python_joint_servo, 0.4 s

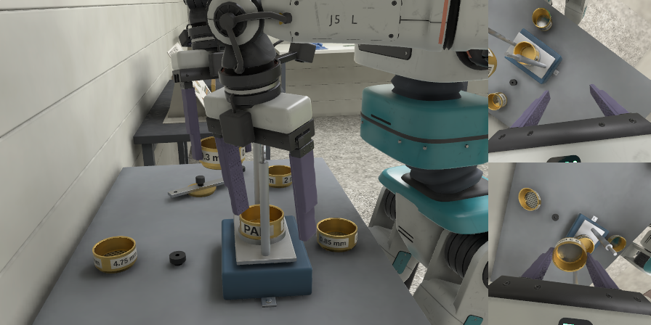R joints 106 -2 -100 64 -65 80 -37, 489 98 234, -2 17 -99, -98 -19 -1, 78. L joints 104 55 -100 88 107 -95 67, 464 315 206, -14 -11 -98, -56 83 -1, 102. Torso joints 362. Base. Camera 612 837 473, -20 -92 -34, -97 23 -4
right.servo_j([1.858, -0.041, -1.740, 1.111, -1.139, 1.399, -0.654])
right.gripper.move(0.078)
left.servo_j([1.813, 0.968, -1.745, 1.543, 1.873, -1.666, 1.176])
left.gripper.move(0.102)
torso.move(0.362)
base.move(0.000, 0.000, 0.000)

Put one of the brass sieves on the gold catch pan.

right.servo_j([1.812, -0.033, -1.792, 1.339, -1.183, 1.262, -0.616])
right.gripper.move(0.068)
left.servo_j([1.835, 0.954, -1.772, 1.515, 1.879, -1.665, 1.161])
